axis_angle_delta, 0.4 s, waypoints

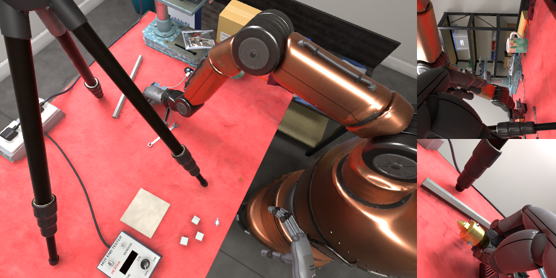R 60 -810 787, 5 -42 -91, -10 -91 41, 0, tips 12 40 102, 19 42 104, 4 41 103, -8 34 52. L 267 -288 955, -14 -71 -69, 89 22 -41, 81, tips 13 10 103, 18 -89 104, 3 -89 105, -11 -90 102. Camera 358 -435 1466, -38 -15 -91, -49 87 6

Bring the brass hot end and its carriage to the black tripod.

right position: -0.2 0.1 2.4; rotation: 0.07 -0.74 0.67 0.3; thumb: 0.4 2.3 -1.3; index: -0.3 -1.4 -0.7; middle: 0.0 -1.1 -0.7; ring: 0.0 0.0 -0.3
left position: 0.0 0.0 0.0
